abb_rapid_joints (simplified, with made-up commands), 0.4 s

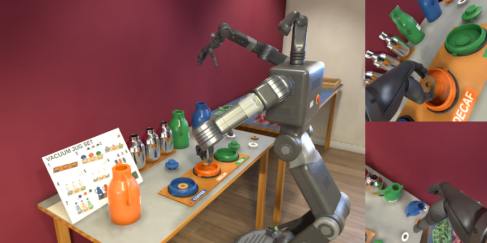R joints 103 35 -71 82 -110 91 -137, 575 -189 522, 0 0 -100, 100 0 0, 96, tips 15 -12 123, 21 106 124, 4 106 125, -13 107 122, -28 104 102. L joints 48 55 -89 118 21 -47 55, 364 156 76, -1 0 -100, -87 50 1, 43, tips 16 -17 124, 24 -75 125, 6 -75 125, -10 -42 58, -22 -41 52. Torso joints 367. Base. Camera -417 1425 811, 56 -76 -33, -81 -59 -2
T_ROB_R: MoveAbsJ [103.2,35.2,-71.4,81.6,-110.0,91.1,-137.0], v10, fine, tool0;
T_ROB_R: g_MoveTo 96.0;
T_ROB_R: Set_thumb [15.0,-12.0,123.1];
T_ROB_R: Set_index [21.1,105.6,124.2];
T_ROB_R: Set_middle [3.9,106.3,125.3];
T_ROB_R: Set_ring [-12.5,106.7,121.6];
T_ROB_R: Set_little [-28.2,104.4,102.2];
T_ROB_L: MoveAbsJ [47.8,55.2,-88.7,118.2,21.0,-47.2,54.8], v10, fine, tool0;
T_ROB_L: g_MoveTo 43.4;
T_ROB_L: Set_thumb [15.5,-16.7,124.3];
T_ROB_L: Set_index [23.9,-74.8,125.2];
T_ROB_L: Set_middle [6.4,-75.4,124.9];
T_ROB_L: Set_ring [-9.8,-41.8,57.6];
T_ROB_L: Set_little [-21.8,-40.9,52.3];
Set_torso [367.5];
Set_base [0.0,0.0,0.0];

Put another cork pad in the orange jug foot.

T_ROB_R: MoveAbsJ [103.1,35.3,-71.4,81.9,-110.0,91.0,-136.9], v10, fine, tool0;
T_ROB_L: MoveAbsJ [47.7,54.6,-89.8,116.9,20.1,-45.8,55.1], v30, fine, tool0;
T_ROB_L: g_MoveTo 28.8;
T_ROB_L: Set_thumb [16.0,-24.6,123.3];
T_ROB_L: Set_index [23.9,-72.0,124.6];
T_ROB_L: Set_middle [6.3,-70.9,124.1];
T_ROB_L: Set_ring [-9.9,-41.7,57.9];
T_ROB_L: Set_little [-21.2,-40.2,53.0];
Set_torso [368.4];
Set_base [0.0,0.1,0.0];
